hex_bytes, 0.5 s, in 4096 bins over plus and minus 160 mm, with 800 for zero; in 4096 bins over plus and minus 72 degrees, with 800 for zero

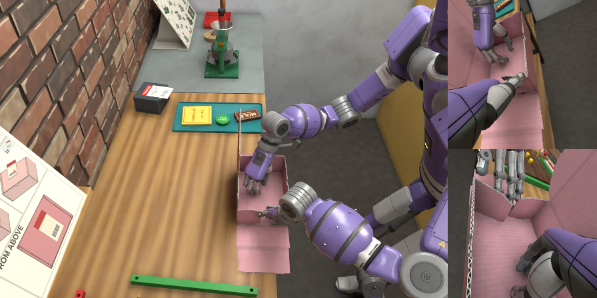R 112 952 829, 8 99 10, -63 13 -76, 22, tips 15 28 124, 21 66 125, 4 66 125, -12 66 122. L 164 909 602, 11 96 -27, 35 -29 -89, 28, tips 56 -104 75, 26 -140 102, 4 -154 102, -18 -145 97. Base. Camera 1752, -1 69 73, 100 1 0

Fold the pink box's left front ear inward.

800800800800800800AFB8008008008008008008008008008008008009987577AB7C37EC827B1E8008008008037E97DC80080E801800800800800800800
